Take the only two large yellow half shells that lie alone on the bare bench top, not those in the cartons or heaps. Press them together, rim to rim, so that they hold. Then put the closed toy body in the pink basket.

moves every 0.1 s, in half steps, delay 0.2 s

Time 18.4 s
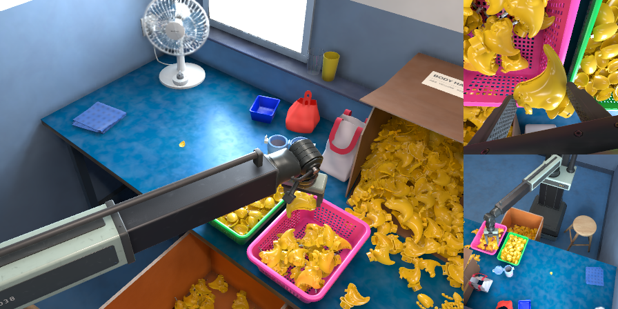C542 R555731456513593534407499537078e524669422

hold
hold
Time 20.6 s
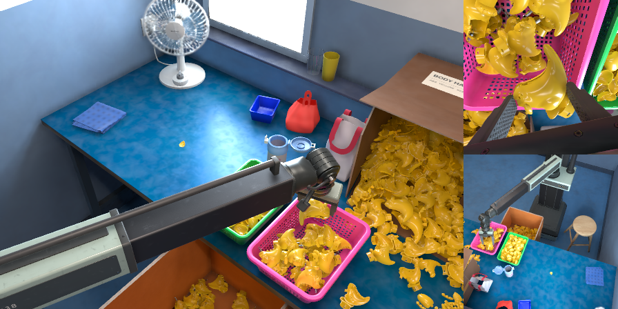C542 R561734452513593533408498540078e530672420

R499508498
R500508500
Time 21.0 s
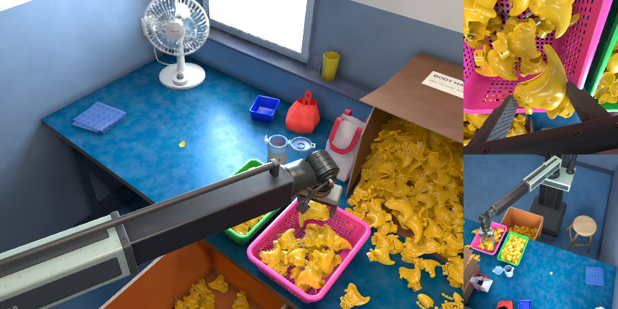C542 R561736452513593533408498540078e530673419

R500510500
R500510500
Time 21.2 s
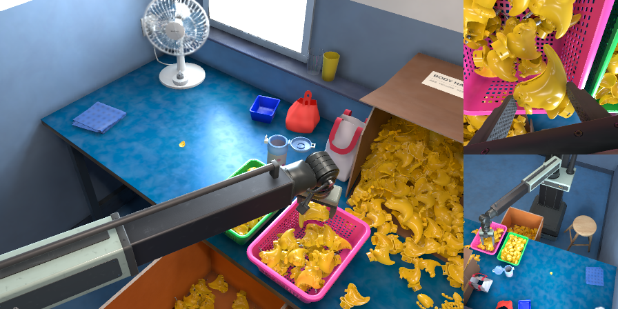C542 R561737452513593533408498540078e530674419

R500508500
R500508500
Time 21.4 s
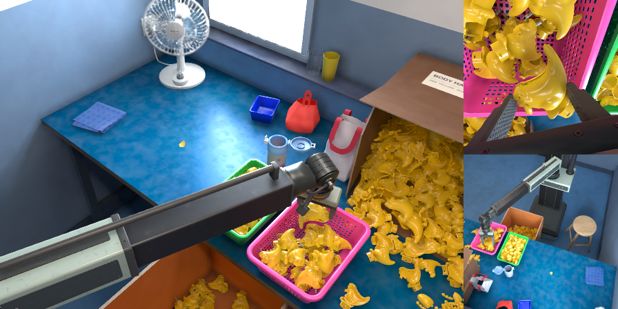C542 R561738452513593533408498540078e530675419

R500510500
R500510500
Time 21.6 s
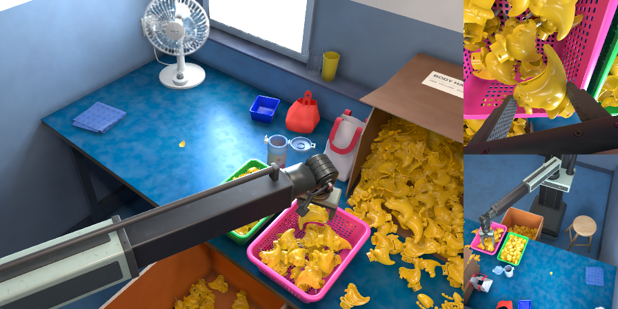C542 R561739452513593533408498540078e530676419

R500510500
R500510500
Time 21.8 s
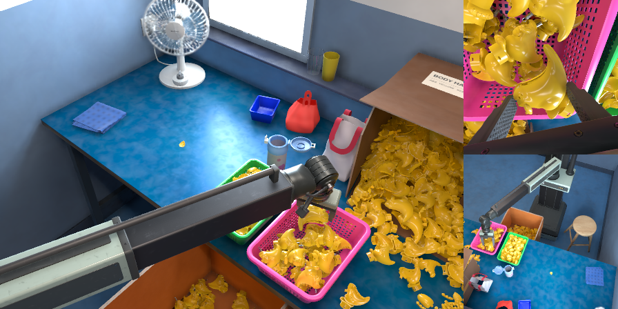C542 R561740452513593533408498540078e530677420

R500510500
R500510500
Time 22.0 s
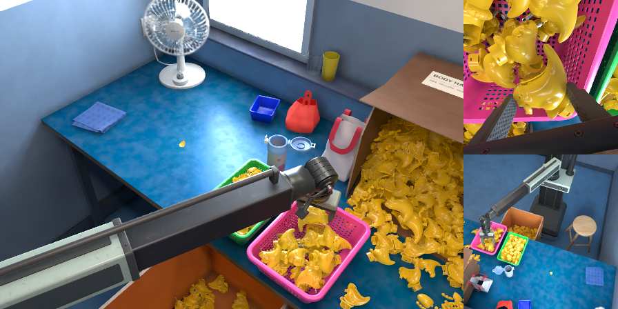C542 R561742452513593533408498540078e530679420

R500510500
R500510500
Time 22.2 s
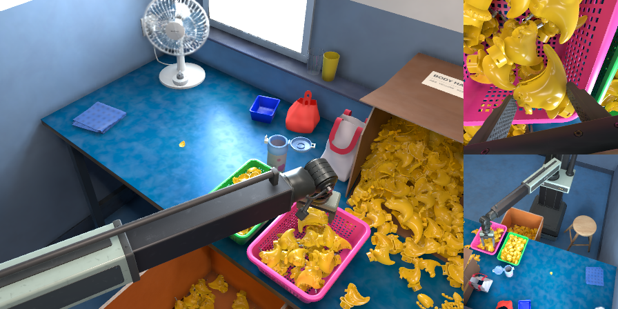C542 R561743452513593533408498540078e530680420

R499510498
R499510498
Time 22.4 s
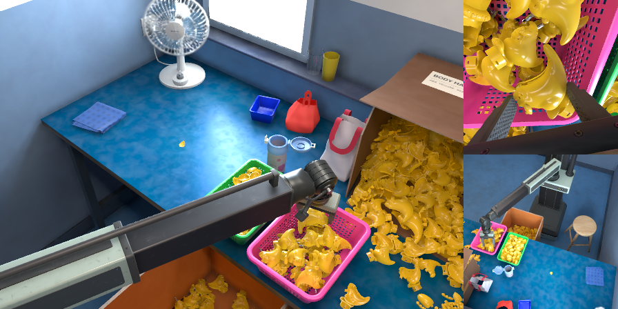C542 R561744452513593533408498540078e530681420

R500510500
R500512500
